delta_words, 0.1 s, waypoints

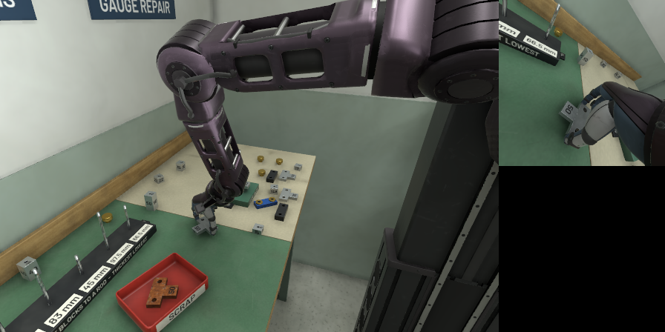R -105 477 575, 0 100 0, -66 0 75, 38, tips 12 4 104, 13 73 106, 5 36 55, -8 34 50, -18 33 45. Base. Camera 1344, 1 47 88, 100 -2 0

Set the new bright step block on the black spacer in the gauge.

R near 1 ccw 31 close 14t501517500i501484499m500501498r500500499l500501499 B500500501
